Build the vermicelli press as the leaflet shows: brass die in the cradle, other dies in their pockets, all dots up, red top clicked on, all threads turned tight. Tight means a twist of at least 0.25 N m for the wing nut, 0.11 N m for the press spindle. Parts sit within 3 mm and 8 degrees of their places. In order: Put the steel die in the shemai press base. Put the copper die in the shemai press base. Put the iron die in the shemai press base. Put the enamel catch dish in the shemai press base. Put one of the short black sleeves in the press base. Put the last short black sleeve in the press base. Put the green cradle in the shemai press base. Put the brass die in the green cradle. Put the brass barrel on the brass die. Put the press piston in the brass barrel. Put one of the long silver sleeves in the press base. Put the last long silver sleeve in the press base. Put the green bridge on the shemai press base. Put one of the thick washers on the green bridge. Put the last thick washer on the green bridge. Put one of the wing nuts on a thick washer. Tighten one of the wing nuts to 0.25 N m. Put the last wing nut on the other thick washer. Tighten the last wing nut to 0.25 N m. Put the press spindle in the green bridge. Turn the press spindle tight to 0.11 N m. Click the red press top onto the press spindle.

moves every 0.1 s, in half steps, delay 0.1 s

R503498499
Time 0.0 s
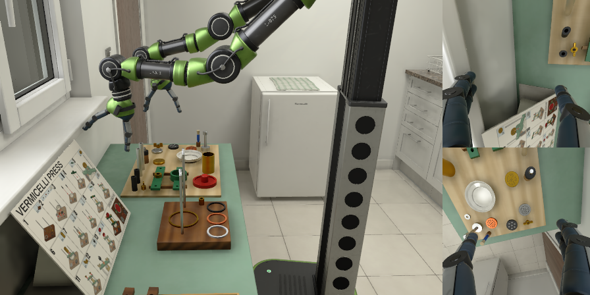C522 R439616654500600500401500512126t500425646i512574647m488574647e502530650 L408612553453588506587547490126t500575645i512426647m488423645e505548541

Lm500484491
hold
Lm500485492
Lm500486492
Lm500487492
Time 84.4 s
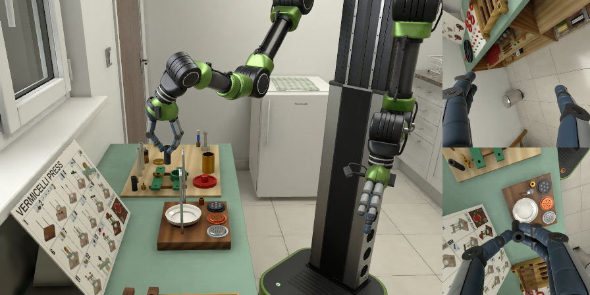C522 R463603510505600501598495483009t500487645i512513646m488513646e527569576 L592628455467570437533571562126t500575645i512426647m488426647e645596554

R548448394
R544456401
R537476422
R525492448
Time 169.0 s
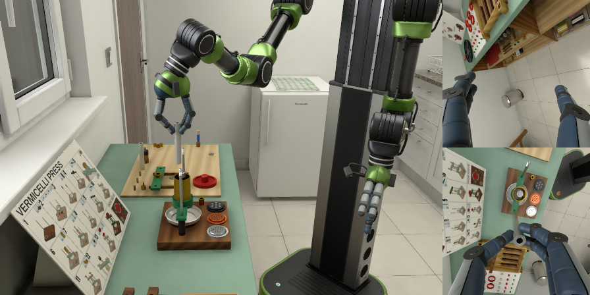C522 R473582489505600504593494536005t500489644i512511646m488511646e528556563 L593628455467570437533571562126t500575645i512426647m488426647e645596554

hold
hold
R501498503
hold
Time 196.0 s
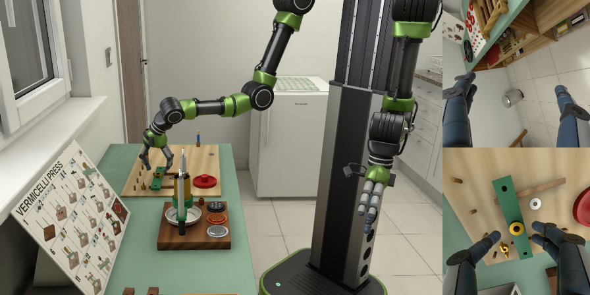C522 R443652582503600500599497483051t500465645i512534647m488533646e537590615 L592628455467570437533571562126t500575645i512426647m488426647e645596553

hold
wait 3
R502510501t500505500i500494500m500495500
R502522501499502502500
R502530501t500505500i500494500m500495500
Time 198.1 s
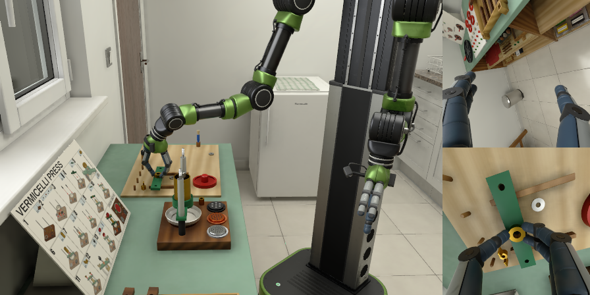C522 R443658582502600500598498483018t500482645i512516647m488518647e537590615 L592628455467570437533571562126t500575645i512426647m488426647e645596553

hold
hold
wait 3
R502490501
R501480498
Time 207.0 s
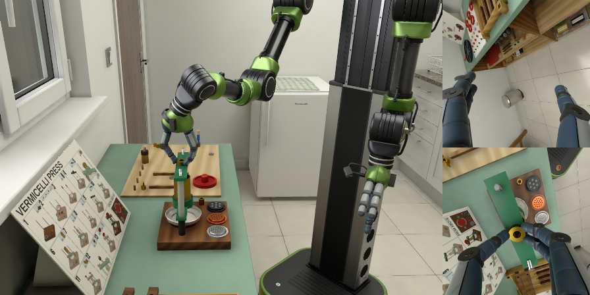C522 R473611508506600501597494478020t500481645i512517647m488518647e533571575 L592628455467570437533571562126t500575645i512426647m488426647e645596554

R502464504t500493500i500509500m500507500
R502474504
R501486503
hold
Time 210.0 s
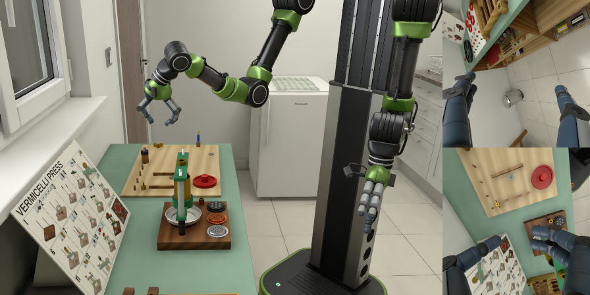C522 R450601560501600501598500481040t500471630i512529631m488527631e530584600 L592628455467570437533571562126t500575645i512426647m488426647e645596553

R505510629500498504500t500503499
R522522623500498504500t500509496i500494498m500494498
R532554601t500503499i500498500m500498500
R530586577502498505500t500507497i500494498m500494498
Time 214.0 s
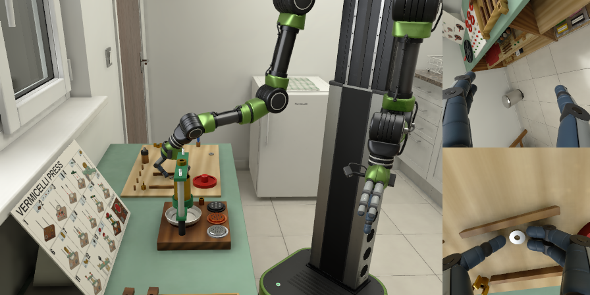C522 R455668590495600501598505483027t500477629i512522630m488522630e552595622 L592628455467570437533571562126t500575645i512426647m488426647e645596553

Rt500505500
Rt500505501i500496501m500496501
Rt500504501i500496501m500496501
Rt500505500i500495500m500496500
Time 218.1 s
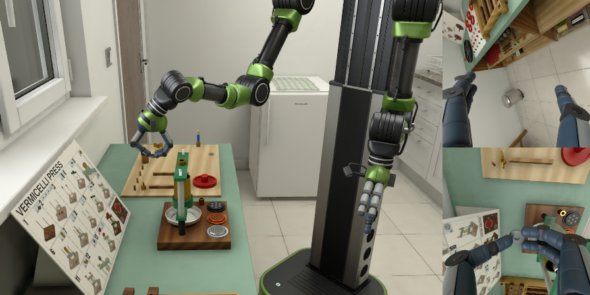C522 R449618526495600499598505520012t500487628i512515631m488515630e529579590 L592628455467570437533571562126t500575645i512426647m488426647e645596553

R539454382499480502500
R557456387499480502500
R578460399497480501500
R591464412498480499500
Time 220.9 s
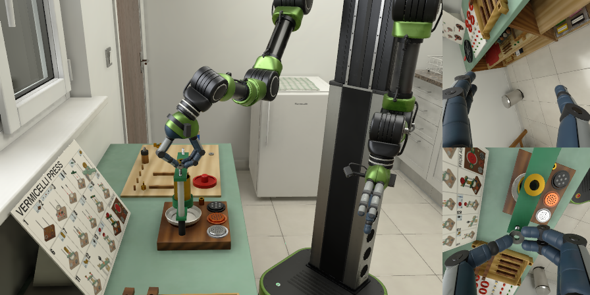C522 R474609489493600497590507544012t500487628i512515631m488515630e536571572 L593628455467570437533571562126t500575645i512426647m488426647e645596553

R501512503
R501508503
hold
hold
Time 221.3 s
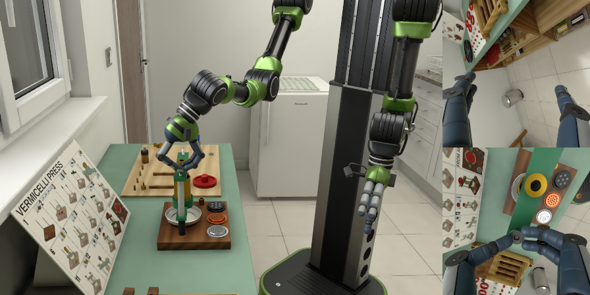C522 R474612489493600497590507544012t500487628i512515631m488515630e536571573 L592628455467570437533571562126t500575645i512426647m488426647e645596553

hold
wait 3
R501504503498500499500
R501512503499500497500
R501518503
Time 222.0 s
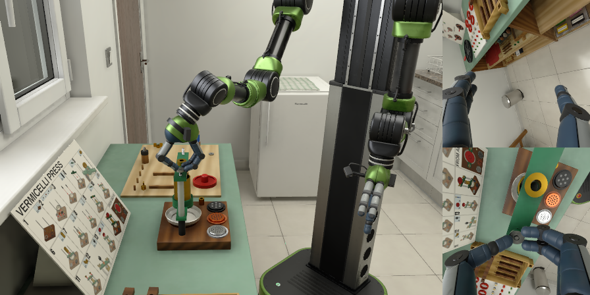C522 R474612489494600497590507544012t500487628i512515631m488515630e536571573 L593628455467570437533571562126t500575645i512426647m488426647e645596553

R499518502499500497500
R499512502
hold
hold
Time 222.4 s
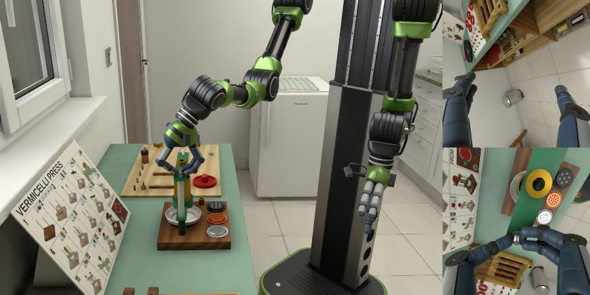C522 R474615489495600497590506544012t500487628i512515631m488515630e536571573 L592628455467570437533571562126t500575645i512426647m488426647e645596553

hold
Rt500505497i500495498m500496498
R501496503t500502499i500498499m500498499
Rt500499500i500501500m500501500
R501492503t500498500i500502500m500502500
R501478503t500496500i500504500m500504500
R501460503t500490501i500509500m500509500
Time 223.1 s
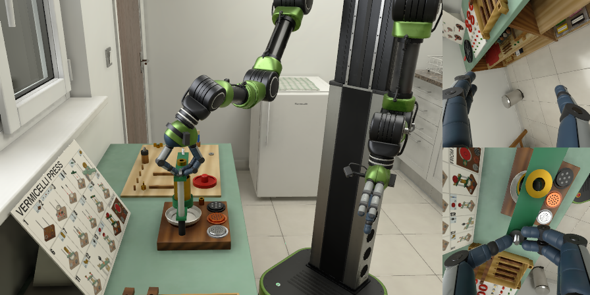C522 R474615489495600496590506544013t500486628i512516631m488515630e536571573 L592628455467570437533571562126t500575645i512426647m488426647e645596553

R501428503t500488501i500510500m500510500
R502402504t500490501m500508500
R505378512500504500500
R510368524501508498500
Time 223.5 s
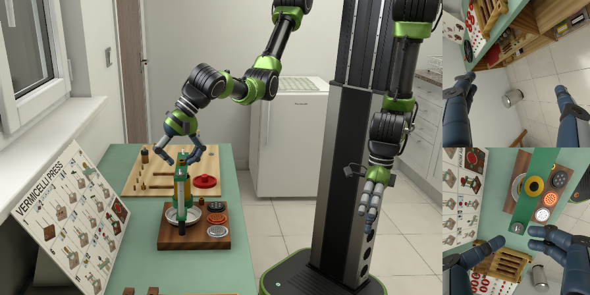C522 R474605489495600496590506544034t500474629i512526631m488525630e535570572 L592628455467570437533571562126t500575645i512426647m488426647e645596553

R522380551501520498500
R534404579501530498500
R546450606501534498500
R553492622503532499500
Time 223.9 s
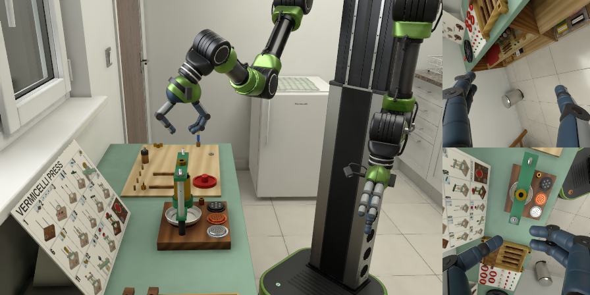C522 R477585496495600497593506535038t500472629i512527631m488527630e535569571 L592628455467570437533571562126t500575645i512426647m488426647e645596554

R554530627503528499500
R552552628503524499500
R551562625501520498500
R551566625503520499500
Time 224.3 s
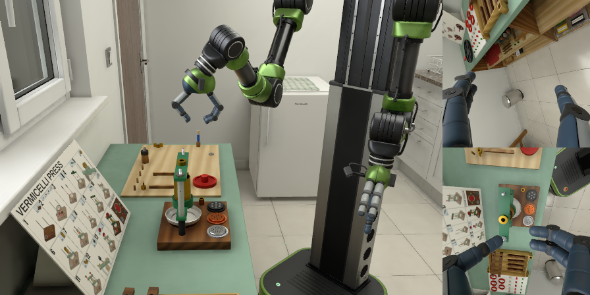C522 R486586516494600497598506519038t500472629i512527631m488527630e542580583 L593628455466570437533571562126t500575645i512426647m488426647e645596553

R552566624503524499500
R552566624503528499500
R551566625501530498500
R548566626501532498500
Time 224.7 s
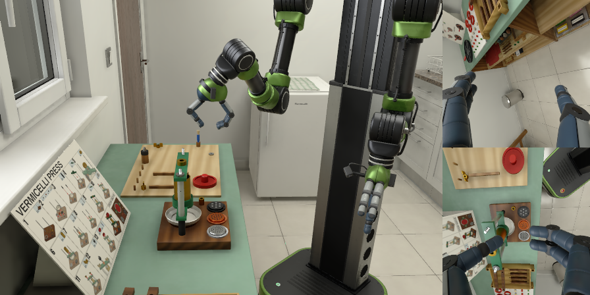C522 R495597536494600499600506506038t500472629i512527631m488527630e551591600 L592628455467570437533571562126t500575645i512426647m488426647e645596553

R541566627502536501500
R535566625502540501500
R527566628502544501500
R519564625501546498500
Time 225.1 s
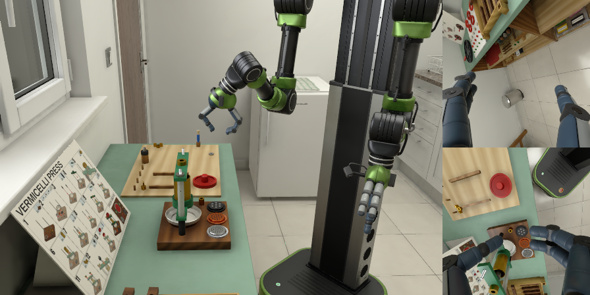C522 R502609557494600500599506485038t500472629i512527631m488527630e562596620 L592628455467570437533571562126t500575645i512426647m488426647e645596553

R511562623501548498500
R503558617503548499500
R498554609502550501500
R493552602502550501500
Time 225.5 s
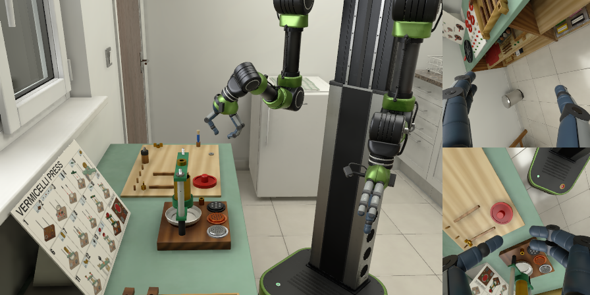C522 R504620578495600501591505458038t500472629i512527631m488527630e571596634 L592628455467570437533571562126t500575645i512426647m488426647e645596553

R489548597502550501500
R486546593502550501500
R486544591502550501500
R486544589500550500500
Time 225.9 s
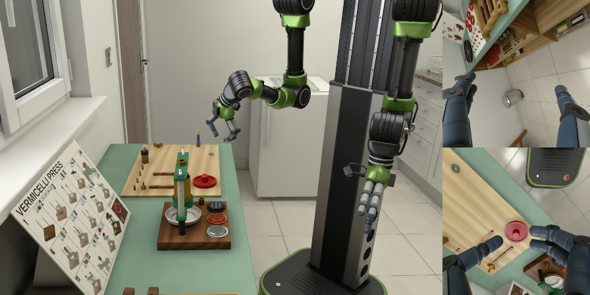C522 R502628595496600503575505434038t500472629i512527631m488527630e578596639 L592628455467570437533571562126t500575645i512426647m488426647e645596553

R486542586500550500500
R486538582502550501500
R486536577503550499500
R486534573503550499500
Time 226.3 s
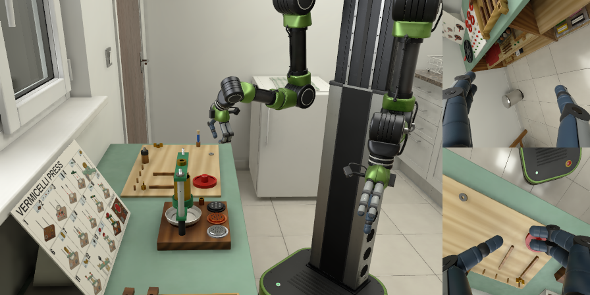C522 R500636609497600504552505415038t500472629i512527631m488527630e582595639 L592628455467570437533571562126t500575645i512426647m488426647e645596553

R486536573502550501500
R486538577502550501500
R486540582502550501500
R484542585500550500500
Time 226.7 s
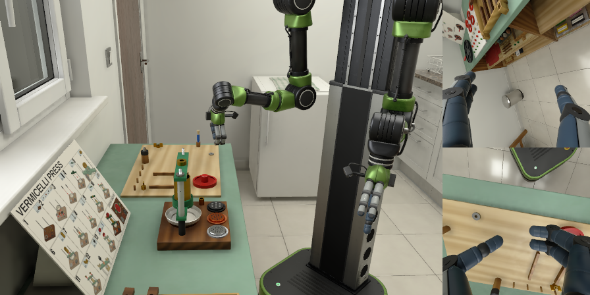C522 R497642622499600505525505403038t500472629i512527631m488527630e582595635 L592628455467570437533571562126t500575645i512426647m488426647e645596553

R484546590500550500500
R484552594502550501500
R483558596502548501500
R485562592502544501500
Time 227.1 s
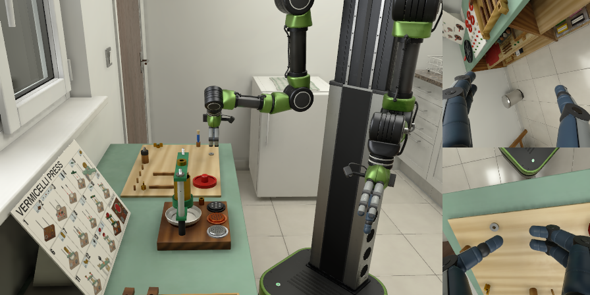C522 R495650637500600505495505400038t500472629i512527631m488527630e578596631 L592628455467570437533571562126t500575645i512426647m488426647e645596553

R486556573502532501500
R492548551502520501500
R497530526
R500514512
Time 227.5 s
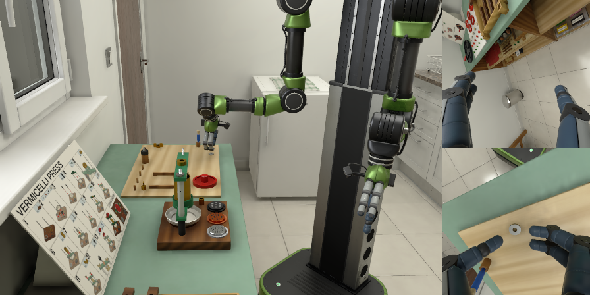C522 R492660650501600505474505403038t500472629i512527631m488527630e573597629 L592628455467570437533571562126t500575645i512426647m488426647e645596553

hold
hold
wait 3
R503500499
hold
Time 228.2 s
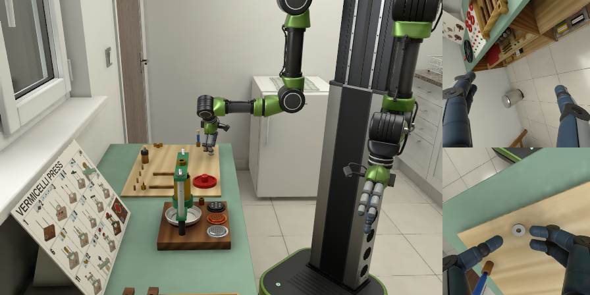C522 R492662651501600505473506404038t500472629i512527631m488527630e572597629 L592628455467570437533571562126t500575645i512426647m488426647e645596553

hold
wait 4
R500512500
R500524500498500499500
R500532500
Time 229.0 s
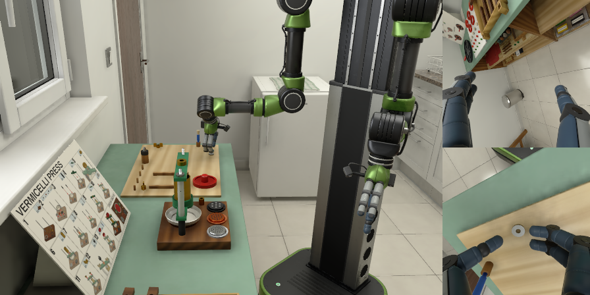C522 R492662651501600505473506404038t500472629i512527631m488527630e572597629 L592628455467570437533571562126t500575645i512426647m488426647e645596553

R500530500
R500520500
hold
hold
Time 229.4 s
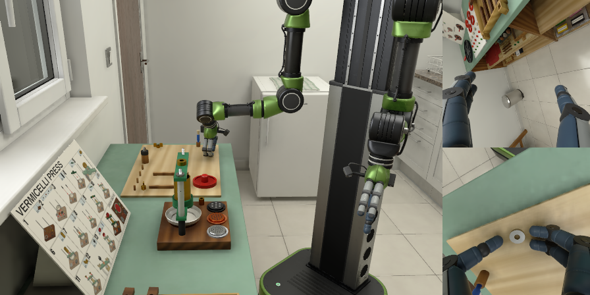C522 R492668651502600505473505404038t500472629i512527631m488527630e571597629 L592628455467570437533571562126t500575645i512426647m488426647e645596553

hold
R502502501t500505500i500495500m500496500
R502504501
Rt500505500m500495500
Rt500505501i500496501m500496501
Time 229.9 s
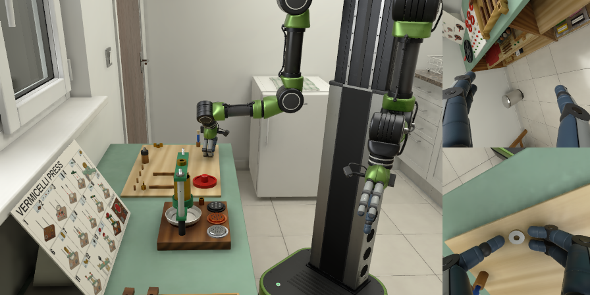C522 R492668651501600505473505404032t500475629i512524630m488524630e571597629 L592628455467570437533571562126t500575645i512426647m488426647e645596553

Rt500505501i500496501m500496501
Rt500505500i500496501m500496501
Rt500505500i500495500m500495500
Rt500505500i500495500m500495500
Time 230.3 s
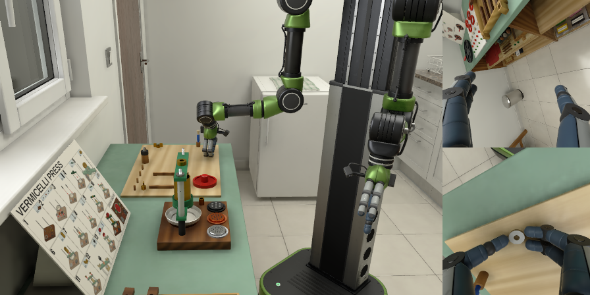C522 R492668651501600505473505404022t500481630i512519631m488520630e571597629 L592628455467570437533571562126t500575645i512426647m488426647e645596553

Rt500505500i500495500m500495500
Rt500500501i500500501m500498500
Rt500502498i500498499m500498499
Rt500503498
Rt500504498i500497499m500497499
hold
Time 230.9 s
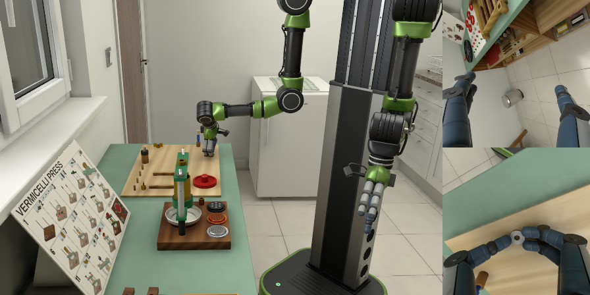C522 R492668651501600505473505404014t500485629i512516630m488516630e571597629 L592628455467570437533571562126t500575645i512426647m488426647e645596553

hold
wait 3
R503496502t500503499i500496498m500496498
R502488501
R501476494500498500500t500505498i500495498m500495498
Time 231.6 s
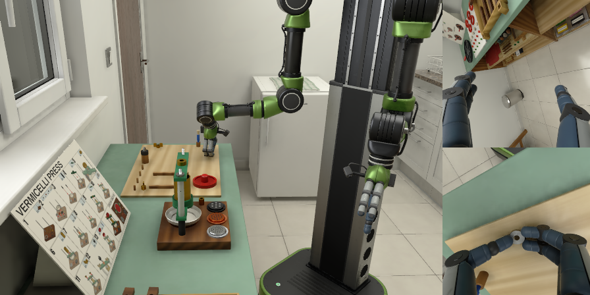C522 R492668651502600505473505404012t500487628i512515630m488516630e571597629 L592628455467570437533571562126t500575645i512426647m488426647e645596553

R498464483500494500500
R495450456500482500500t500507497i500495498m500495498
R491440431500470500500
R487436405500460500500t500508495i500494497m500494497
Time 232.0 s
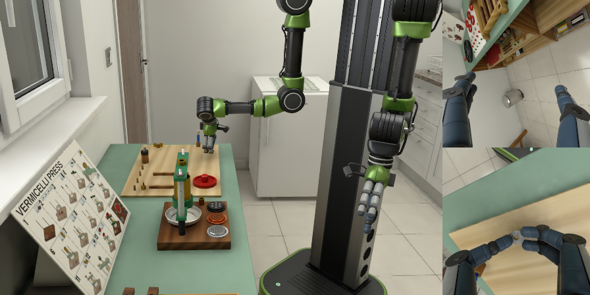C522 R491661646501600505479505402012t500487629i512515631m488515631e572597629 L592628455467570437533571562126t500575645i512426647m488426647e645596553

R486436391500456500500
R485440384500452500500
R486440379498452499500
R486442379498450499500
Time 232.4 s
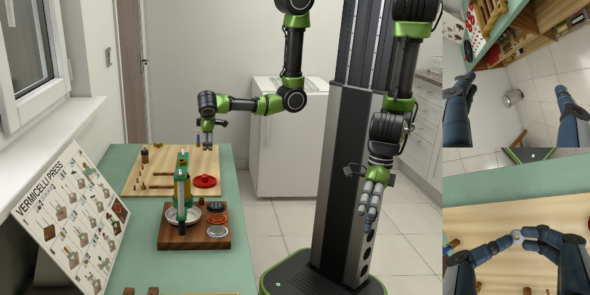C522 R488651628500600506505506400012t500487629i512515631m488515631e572597630 L592628455467570437533571562126t500575645i512426647m488426647e645596553

R484442378498450499500
R484442378498450499500
R484444378498452499500
R482442377498452499500
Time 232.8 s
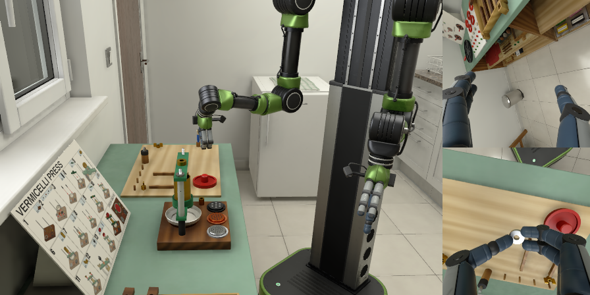C522 R485641607499600506533506406012t500487629i512515631m488515631e568597629 L592628455467570437533571562126t500575645i512426647m488426647e645596553

R482442377498450499500
R484442378498450499500
R484444378497450501500
R484444378497452501500
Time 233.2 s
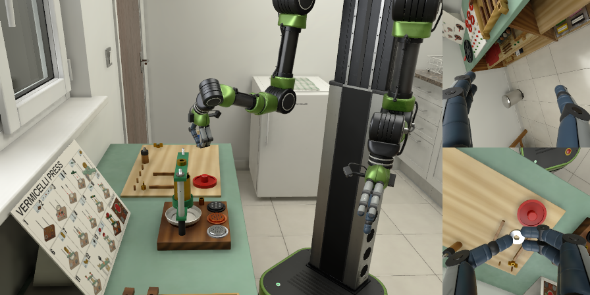C522 R482631586497600506559506420012t500487629i512515631m488515631e560596623 L592628455467570437533571562126t500575645i512426647m488426647e645596553

R484442378498452499500
R486442379498452499500
R486442379498450499500
R484442378498450499500
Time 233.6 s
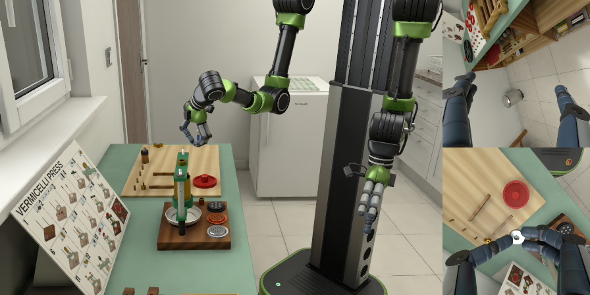C522 R479622565496600504579505440012t500487629i512515631m488515631e552594613 L592628455467570437533571562126t500575645i512426647m488426647e645596553

R483442380498450499500
R483444380497452501500
R484446378497452501500
R485452381497454501500
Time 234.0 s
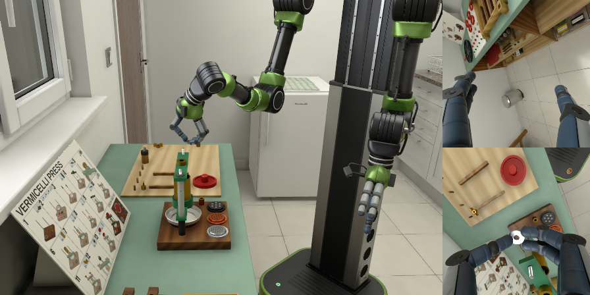C522 R475612544496600503594505465012t500487629i512515631m488515631e545590601 L592628455467570437533571562126t500575645i512426647m488426647e645596553

R485460388499456502500
R489480413499468502500
R492496440499480502500
R497504469
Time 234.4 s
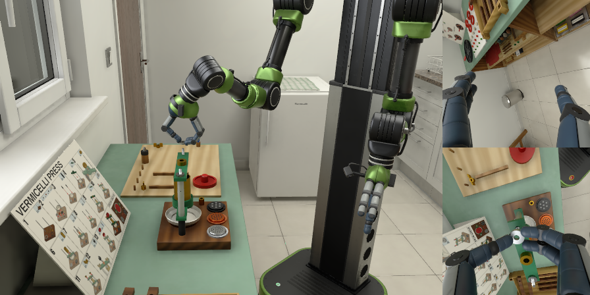C522 R473607526495600502599505488012t500487629i512515631m488515631e540583590 L592628455467570437533571562126t500575645i512426647m488426647e645596553

hold
R501500498498500499500
R501498503498500499500
hold
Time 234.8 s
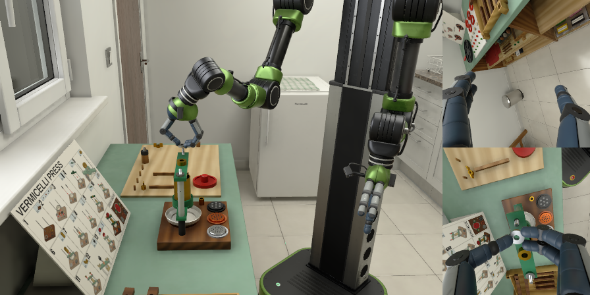C522 R472608523495600501599505490012t500487629i512515631m488515631e539582588 L592628455467570437533571562126t500575645i512426647m488426647e645596553

hold
hold
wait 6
R501502510501500503500t500509494i500494498m500494498
R502504517
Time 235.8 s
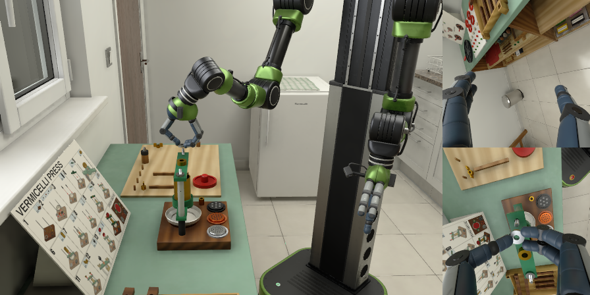C522 R472608523495600501599505490012t500487629i512515631m488515631e539582588 L592628455467570437533571562126t500575645i512426647m488426647e645596553

R504506521500500504500
R504506518
R504510514501500503500
R502512508
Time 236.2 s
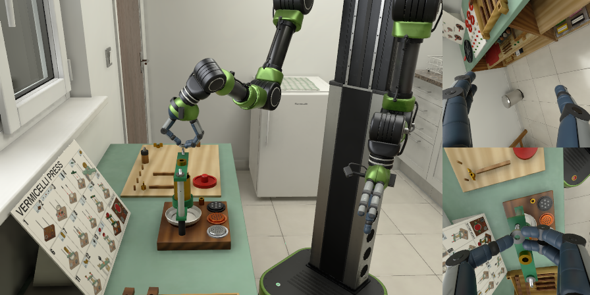C522 R473609526493600501599507490011t500488628i512516632m488516632e540584590 L592628455467570437533571562126t500575645i512426647m488426647e645596553

R502514504
R501512503
R501508503
R501504503
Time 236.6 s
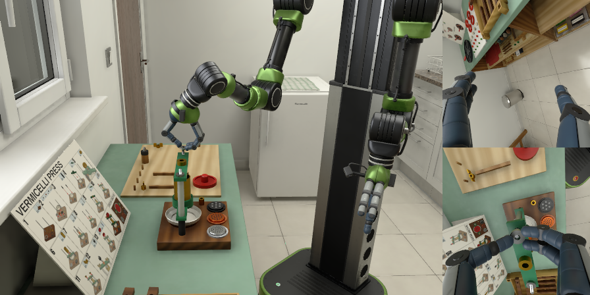C522 R473611527493600502599508490011t500488628i512516632m488516632e541584591 L592628455467570437533571562126t500575645i512426647m488426647e645596553

hold
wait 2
Rt500507496i500493496m500493496
hold
hold
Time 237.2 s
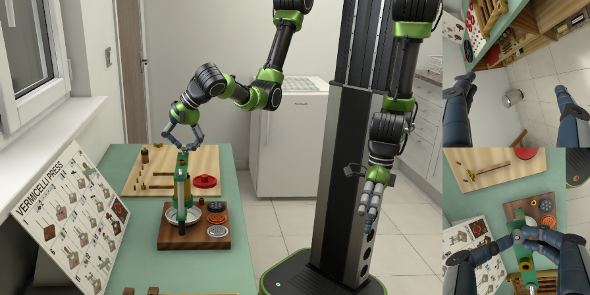C522 R473612527493600502599508490011t500488628i512516632m488516632e541585591 L592628455467570437533571562126t500575645i512426647m488426647e645596553

R501506503499500497500
R499512502498500495500
R499518502499500493500
R499518502499500493500
